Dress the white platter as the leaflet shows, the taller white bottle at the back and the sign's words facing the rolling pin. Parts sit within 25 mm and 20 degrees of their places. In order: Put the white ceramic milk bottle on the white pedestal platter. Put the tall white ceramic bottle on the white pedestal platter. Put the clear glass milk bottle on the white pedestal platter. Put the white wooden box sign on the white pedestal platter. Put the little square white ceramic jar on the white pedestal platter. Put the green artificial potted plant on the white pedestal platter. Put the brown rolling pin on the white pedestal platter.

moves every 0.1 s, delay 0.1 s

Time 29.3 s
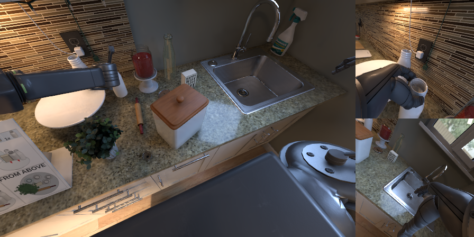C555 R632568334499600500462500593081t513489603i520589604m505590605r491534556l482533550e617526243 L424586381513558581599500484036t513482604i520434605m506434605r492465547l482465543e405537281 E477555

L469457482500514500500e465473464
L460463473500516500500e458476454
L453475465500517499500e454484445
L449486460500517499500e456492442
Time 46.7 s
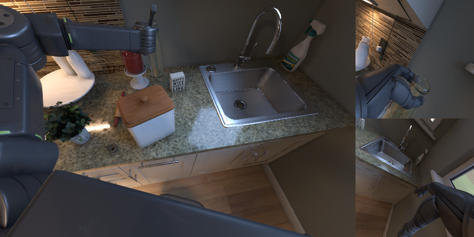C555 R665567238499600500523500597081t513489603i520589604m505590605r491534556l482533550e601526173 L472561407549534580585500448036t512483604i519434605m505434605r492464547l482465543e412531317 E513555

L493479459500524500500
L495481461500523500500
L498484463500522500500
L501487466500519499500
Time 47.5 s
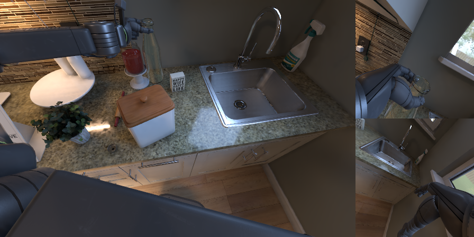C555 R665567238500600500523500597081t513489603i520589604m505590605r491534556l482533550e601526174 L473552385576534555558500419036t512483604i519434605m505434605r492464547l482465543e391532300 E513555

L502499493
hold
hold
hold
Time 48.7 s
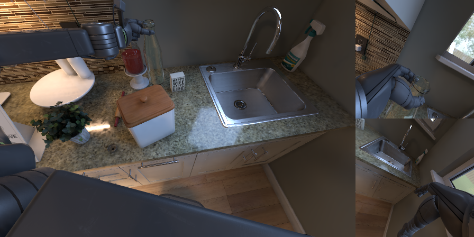C555 R665567238500600500523500597081t513489603i520589604m505590605r491534556l482533550e601526173 L473553384577534553557500418036t512483604i519434605m505434605r492464547l482465543e391533300 E513555

B500507508
B500519521
B499533536
B498545549
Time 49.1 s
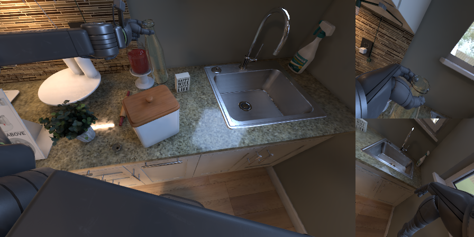C555 R663569238499600500523500597081t513489603i520589604m505590605r491534556l482533550e597526174 L472552384577535553557500418036t513483604i519434605m505435605r492464547l482465543e387533301 E513555

L489500500 B498554559
B498559564
B497560565
B497557563
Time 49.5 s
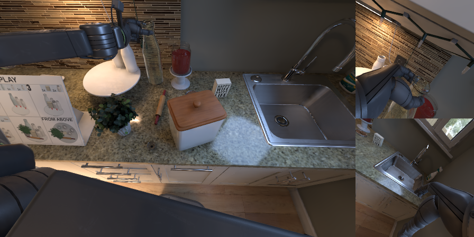C555 R664567238500600500523500597081t513489603i520589604m505590605r491534556l482533550e601526172 L473553384577534553557500418036t511483604i519434605m505434605r492464547l482465543e391533299 E513555

B497551557
B498542547
B499530533
B500516518
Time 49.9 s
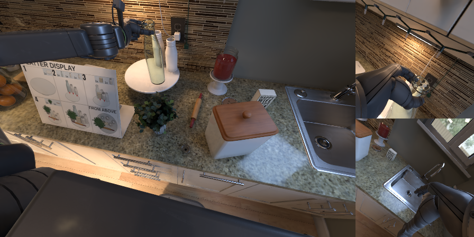C555 R665566238500600500523500597081t513489603i520589604m505590605r491534556l482533550e603526173 L474553383578534553556500417036t512483604i519434605m505434605r492464547l482465543e393533299 E513555

Lt505479495
hold
hold
hold
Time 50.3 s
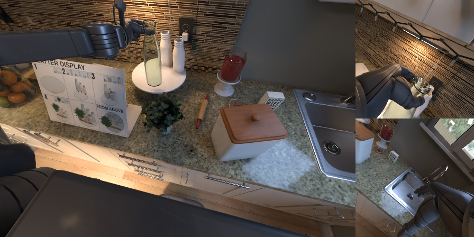C555 R664568238499600500523500597081t513489603i520589604m505590605r491534556l482533550e599526174 L473552384577535553557500417036t513483605i519434605m505435605r492464547l482465543e389533300 E513555

hold
hold
hold
hold
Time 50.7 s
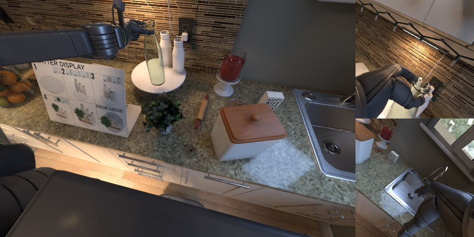C555 R665567238500600500523500597081t513489603i520589604m505590605r491534556l482533550e601526173 L473553384578534553557500418036t513483605i519434605m505435605r492464547l482465543e391533300 E513555

hold
hold
hold
hold
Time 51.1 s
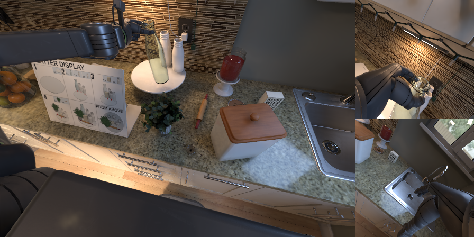C555 R665567238499600500523500597081t513489603i520589604m505590605r491534556l482533550e601526173 L473553384577534553557500418036t513483605i519434605m505435605r492464547l482465543e391533300 E513555

hold
L492490494500501500500
L485482490500503500500
L473482494500507500500
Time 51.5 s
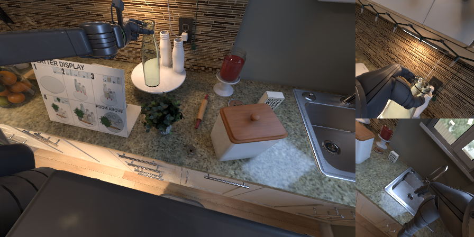C555 R665567238499600500523500597081t513489603i520589604m505590605r491534556l482533550e601526173 L471550382578535552555500416036t513483605i519434605m505435605r492464547l482465543e389533298 E513555

L463489502500511500500
L462503521500514500500
L466515539500515499500t502479494e500506502
L474523552501512499500e512502518
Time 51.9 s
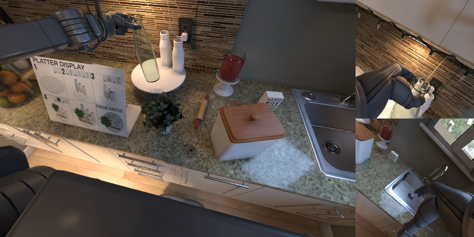C555 R665567238500600500523500597081t513489603i520589604m505590605r491534556l482533550e601526174 L461550388585535540543499410036t513483605i519434605m505435605r492464547l482465543e385535293 E513555

L480526557e522500530
L486526559501498500500e526507534
L490524558501490501500e529517537
L494520555500484500500
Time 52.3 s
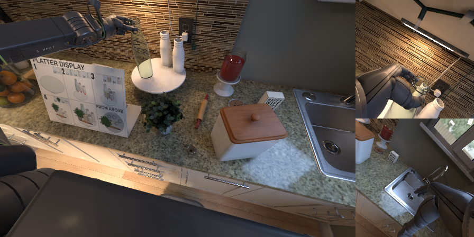C555 R665567238500600500523500597081t513489603i520589604m505590605r491534556l482533550e601526173 L456560409585535540542500409036t512483604i519434605m505434605r492464547l482465543e393537303 E513555

L496516553500479500500
L499509550500477500500
L503503547500477500500
L507495542500479499500
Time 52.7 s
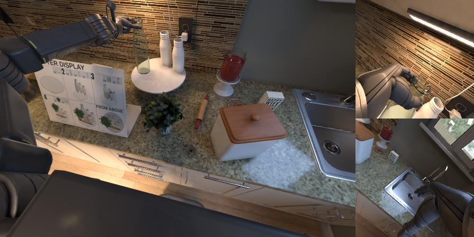C555 R665567238500600500523500597081t513489603i520589604m505590605r491534556l482533550e601526173 L455563425575535556560500420036t512483604i519434605m505434605r492464547l482465543e404545314 E513555

L509491537500483499500
L510487530500488500500
L509487525501492500500
L507490518
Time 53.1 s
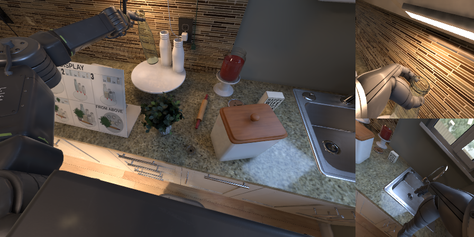C555 R664567238500600500523500597081t513489603i520589604m505590605r491534556l482533550e600526173 L457561437566535566571499430036t512483604i519434605m505434605r492464547l482465543e417545321 E513555

L505494513
L503497507
hold
hold
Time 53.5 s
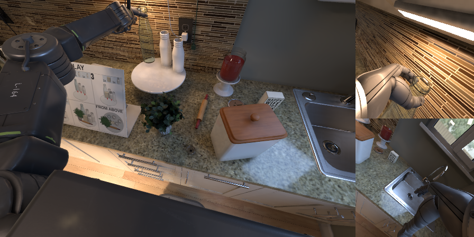C555 R665567238500600500523500597081t513489603i520589604m505590605r491534556l482533550e600526173 L459560441565535568573500431036t512483604i519434605m505434605r492464547l482465543e423545324 E513555

hold
hold
hold
hold
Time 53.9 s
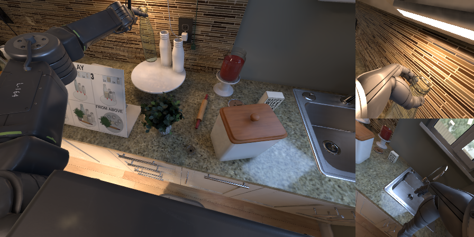C555 R665567238500600500523500597081t513489603i520589604m505590605r491534556l482533550e600526173 L459560441564535568573500431036t512483604i519434605m505434605r492464547l482465543e423545324 E513555

L502500497
L506502497
L508504496
L508506496
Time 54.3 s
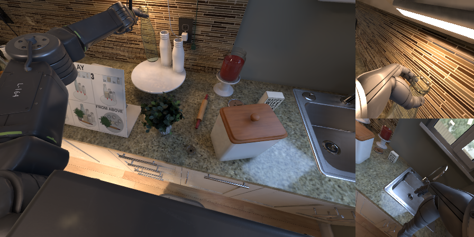C555 R665567238500600500523500597081t513489603i520589604m505590605r491534556l482533550e601526173 L461560440564535568573500431036t512483604i519434605m505434605r492464547l482465543e423545324 E513555

L505507496
L503508496
L501507497
L500505498
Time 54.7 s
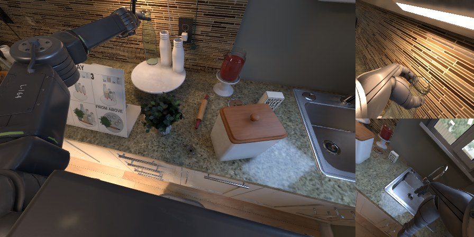C555 R665567238500600500523500597081t513489603i520589604m505590605r491534556l482533550e600526173 L463563440564535568573500431036t512483604i519434605m505434605r492464547l482465543e423547324 E513555

L499503498
Lt505479495
hold
hold
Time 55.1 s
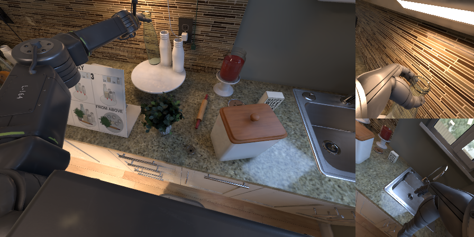C555 R665567238500600500523500597081t513489603i520589604m505590605r491534556l482533550e600526173 L462564440564535568573500431036t513483604i519434605m505434605r492464547l482465543e423548324 E513555

hold
E498500
E482500
E452500
E420500
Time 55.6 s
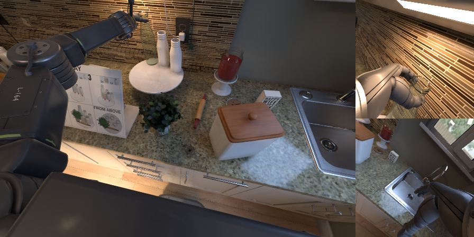C555 R664567249499600500516500599081t513489603i520589604m505590605r491534556l482533550e604526180 L448564437560535572577500437036t513483604i520434605m505434605r492464547l482465543e417548319 E509555

E399500
E399500
E420500
hold
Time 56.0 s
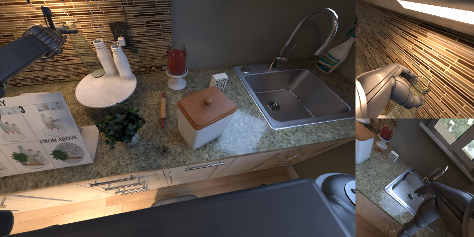C555 R644567314499600500475500597081t513489603i520589604m505590605r491534556l482533550e617526227 L372564400526535590596500473036t513483604i520434605m505434605r492464547l482465543e391548279 E485555

hold
hold
Lt502479495m499511497
hold
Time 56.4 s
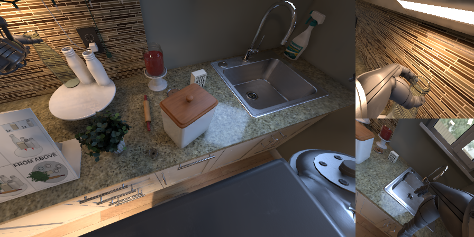C555 R638567325499600500468500595081t513489603i520589604m505590605r491534556l482533550e618526236 L360564390519535592598500480036t513483605i519434605m505435605r492464547l482465543e388548271 E481555

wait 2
Rt500504501i500497501m500496500 L500500499t502487497i500506499m500507498
Rt500508502i500493502r500500499l500500499 Lt500498500i500501500m500501500
Rt500501500i500497501m500499500r500500499l500499500 Lt500501500i500499500m500499500
Rt499500500m500499500r501500500 Lt500501500i500499500m500499500
Rt500498500r500500501 L499500498t500501500i500498500m500498500
Lt500502500i500497500m500497500
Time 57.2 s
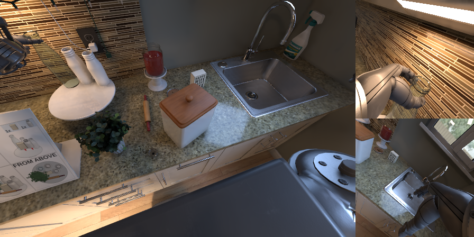C555 R638567325499600500468500595080t512493604i520585606m505586605r492534555l482532550e618526236 L360564390519535592598500480040t513485605i520433605m505433605r492464547l482465543e388548271 E481555

Lt500509500i500493500m500493500r500500501l500501502
Lt500514500i500488500m500488500r500501503
Lt500516500i500486500m500486500r500503504l501502505
Li500492500m500491500r500501505l500500503
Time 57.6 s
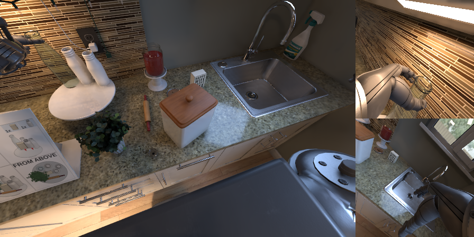C555 R638567325499600500468500595080t513493604i520585606m505586605r492534556l482532550e618526236 L360565390519535592598500480066t512499605i520420606m505420606r492466550l482466545e388548271 E481555

Lm500497500l500500502
Lr500501503l500500501
R496500502501500500500 L499498496r500500502l500500501
R487504509503499502500 L497496490r500500502l500500501
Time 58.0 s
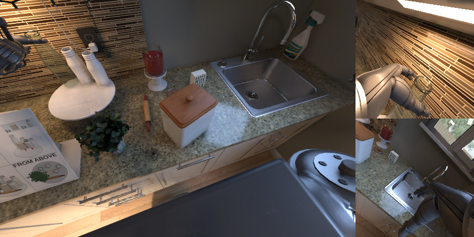C555 R638567325499600500468500595080t513493604i520585606m505586605r492534556l482532550e618526236 L360565390519535592598500480074t512504605i520417606m505417606r492467554l482467547e388548271 E481555

R477508519505497504500 L495495483l500500501
R467512527508495506500 L494495474r500500501l501500501
R460515533510494508500 L494499465499501499500e477496466
R455517537513493511500e509524516 L496508457496501499500l500500501e475495459
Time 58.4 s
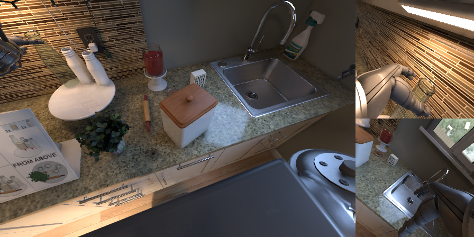C555 R630571332495600506465493593080t513493604i520585606m505586605r492534556l482532550e619529239 L359563385519535592598500480074t512504605i520417606m505417606r492466555l482467549e382547264 E481555

R452518540514492513500e510530520 L500517451492502499500l500500501
R452519541515491514500e510536525 L504523447487504500500
R451519542515491514500 L508523445483507501500
R451520543514492514500 L512518443483511502500
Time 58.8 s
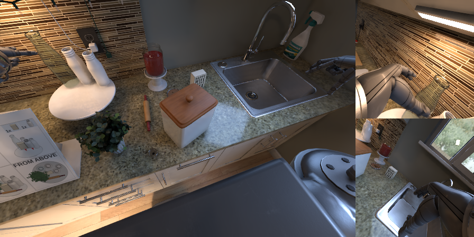C555 R615577346480596520459474587080t513493604i520585606m505586605r492534556l482532550e623540247 L359569369521543588598498478074t512504605i520417606m505417606r492466555l482467550e375545249 E481555

R451520543512493514500 L515511443484514504500
R450520543510494514500 L516500445488517505500l500501500
R450519543507495514500 L516492449492519506500
R450520543504496513500 L515486455497519506500
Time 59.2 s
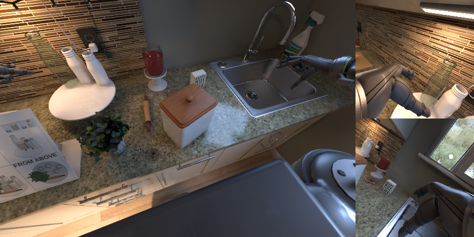C555 R598584361463588529458456579080t513493604i520585606m505586605r492534556l482532550e624548260 L363572351530558576593498465074t512504605i520417606m505417606r492466555l482467550e371543232 E481555

R450520543501498511500 L513483460499518506500
R449520543498499509500 L510482465501515505500
R448520542494500508500 L507483469502513504500
R447520541491501507500 L503486473502510502500
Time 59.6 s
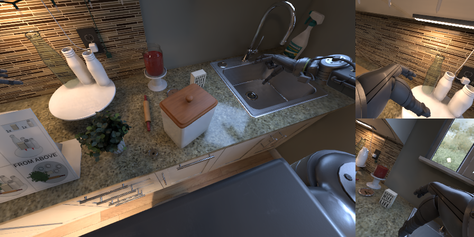C555 R581590376451583528461451578080t513493604i520585606m505586605r492534556l482532550e621550278 L368567338539561569585504448074t512504605i520417606m505417606r492466555l482468550e370544218 E481555

R446519541489502506500 L501489478501507501500
R446519541488503504500 L500493486
R447518541487504503500
R450517540487504502500e464500555 L500498497
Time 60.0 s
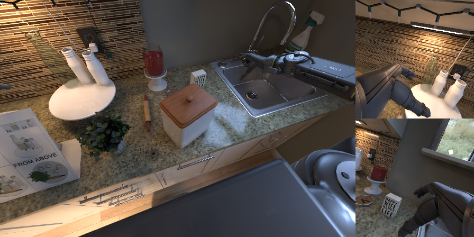C555 R563597390446582518466459584080t513493604i520585606m505586605r492534556l482532550e612552296 L368564331543561566581506442074t512504605i520417606m505417606r492466555l482468550e371546213 E481555

R454515538488504501500
R459513535489503500500
R463512531491503500500
R467512527493502500500
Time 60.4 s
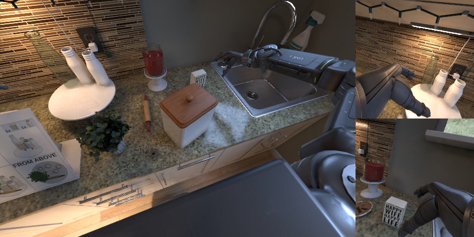C555 R548602402444583508469471591080t513493604i520585606m505586605r492534556l482532550e600551312 L368564331543561566581505442074t512504605i520417606m505417606r492466555l482468550e371546212 E481555

R471514522495502500500
R477515515
R483514509
R490510504
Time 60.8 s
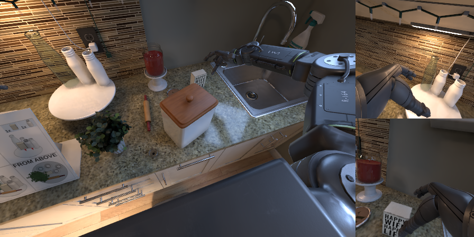C555 R539607409444583504471476593080t513493604i520585606m505586605r492534556l482532550e591554319 L368564331543561566581505442074t512504605i520417606m505417606r492466555l482468550e371546212 E481555

hold
hold
hold
hold
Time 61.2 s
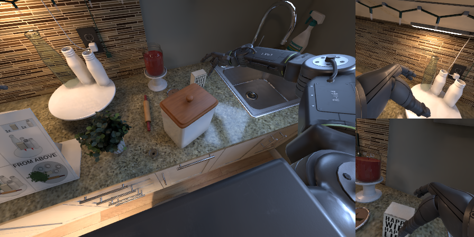C555 R537609410445583504471476593080t513493604i520585606m505586605r492534556l482532550e589555320 L368564331544561566581505442074t512504605i520417606m505417606r492466555l482468550e371546212 E481555

hold
R501499498
R501498498 L501499500
hold
L501499499
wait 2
R495508499t500503500i500497500m500496500
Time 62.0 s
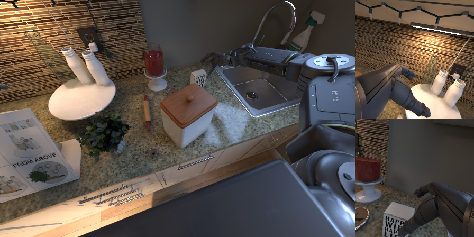C555 R537608410445583504471476593080t513493604i520585606m505586605r492534556l482532550e590554320 L369564331544561566581505442074t512504605i520417606m505417606r492466555l482468550e371546212 E481555

R490516499i500496500m500495500
R486522500500499500500i500496500m500495500
R486523500i500497499m500495500
R486521500i500496500m500495500
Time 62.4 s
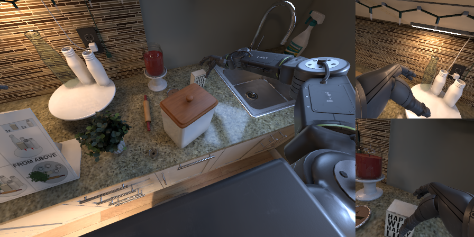C555 R534615410444583503470476592071t513496605i520580606m505580605r492534556l482532550e586558321 L368564331544561566581505442074t512504605i520417606m505417606r492466555l482468550e371546212 E481555

R488518500t500501500i500496500m500495500
R490515499t500502499i500495500m500495500
R493511499t500504500i500496500m500495500
R495507499t500504500i500496500m500495500
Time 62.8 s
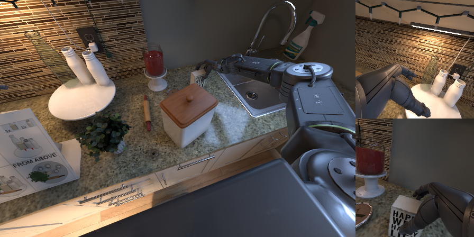C555 R530620411444583504470476592062t513499605i520574605m505573605r492534555l482532550e583562323 L369564331544561566581505442074t512504605i520417606m505417606r492466555l482468550e371546212 E481555

Rt500505500i500495500m500495500r500500501
Rm500495500l500501500
Rt500504500i500495500m500495500
Rt500504500i500495500m500495500
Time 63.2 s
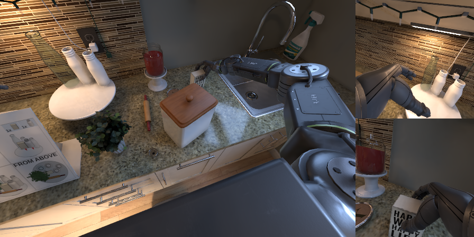C555 R529620411445583504470476592052t513504605i520569605m505567605r492534554l482533550e582562323 L368564331544561566581505442074t512504605i520417606m505417606r492466555l482468550e371546213 E481555

Rt500504500i500495500m500495500
Rt500504500i500495500m500495500
Rt500507500i500495500m501500500
Rt500511500i500501500m500501500
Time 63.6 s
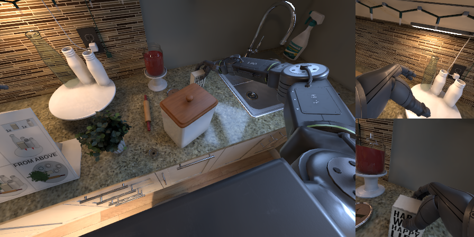C555 R529620411445583504470476592044t513508605i520565606m505565606r492534554l482533550e582562323 L368564331544561566581505442074t512504605i520417606m505417606r492466555l482468550e371546213 E481555

Rt500501500i500499500m500498500
Rt500508499i500494499m500492498r500500501l500500499
Rt501516498i499489498m500488497r500501498l500500498
Rt501521496i499488497m499488496r500500498l501500498
R500503498i499489498r500500498l501500498
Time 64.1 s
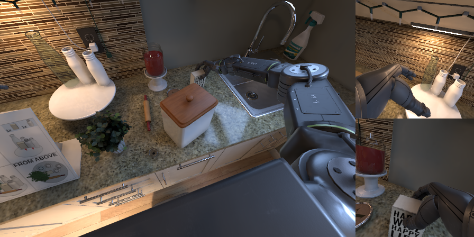C555 R529620411445583504470476592041t513510605i520563605m505563605r492534553l482533548e582562323 L368564331544561566581505442074t512504605i520417606m505417606r492466555l482468550e371546213 E481555

R500501498t501522496i499488498m499488497r500500498l501500498
R500498498
R500493498r500500498l500500498
R500488497
R500481498t501519497i499491498m500491497r500500498l500500498
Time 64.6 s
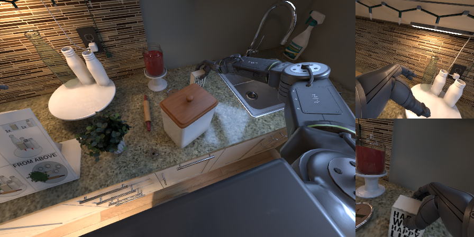C555 R529618410445583504470476592040t513510605i520563605m505562606r492535550l482533546e583561322 L369564331544561566581505442074t512504605i520417606m505417606r492466555l482468550e371546212 E481555

R501478498t501516498i499493499m500492498r500500498
R501478498t501517498l500501498
R501482499t501520497i500491498m500491497r500501498
R501489499t501522496i500490498m500490497
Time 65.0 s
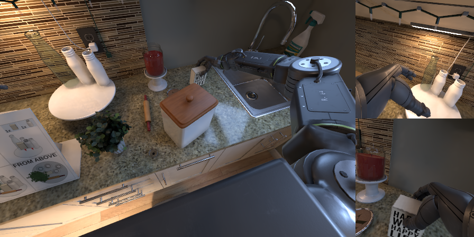C555 R529613411445583504470476592041t513509605i520563605m505562606r492535548l482534544e585556322 L369563331544561566581505442074t512504605i520417606m505417606r492466555l482468550e371546212 E481555

Rt501523496i499489498l500501499
Ri499490498r500501499
hold
Rm500489497
hold
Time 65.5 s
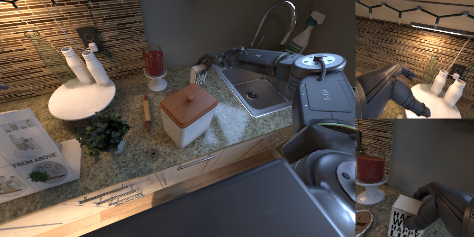C555 R529611411445583504470476592040t512509605i520562605m505562606r492536547l482535543e585556322 L369564331544561566581505442074t512504605i520417606m505417606r492466555l482468550e371546212 E481555

R501500493500502500500
R502502485500505500500
R507502477500511500500
R514500473500517500500
R520497472500521500500
